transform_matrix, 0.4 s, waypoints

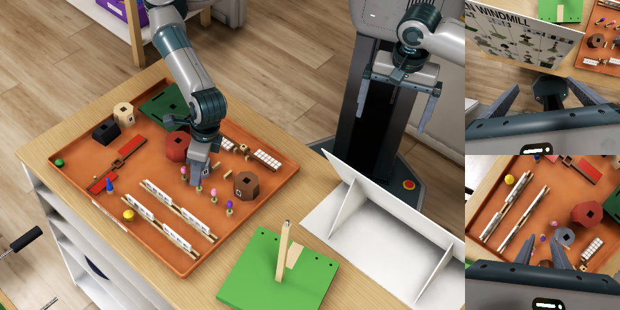R 611 -372 886, 1 -14 -99, -99 -16 1, 40. L 457 50 1104, 0 0 -100, 0 -100 0, 128. Base. Camera 1427 37 2042, -60 -23 -77, -36 93 1
right matrix: 0.163 -0.987 0.010 0.611 -0.977 -0.162 -0.140 -0.372 0.139 0.013 -0.990 0.886; gripper: 0.040
left matrix: 1.000 0.000 -0.002 0.457 0.000 -1.000 0.002 0.050 -0.002 -0.002 -1.000 1.104; gripper: 0.128
base: 0.000 0.000 0.000

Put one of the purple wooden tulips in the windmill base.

right matrix: 0.170 -0.985 0.018 0.609 -0.976 -0.171 -0.136 -0.372 0.137 0.006 -0.991 0.853
left matrix: 1.000 0.000 -0.001 0.457 0.000 -1.000 0.002 0.050 -0.001 -0.002 -1.000 1.104
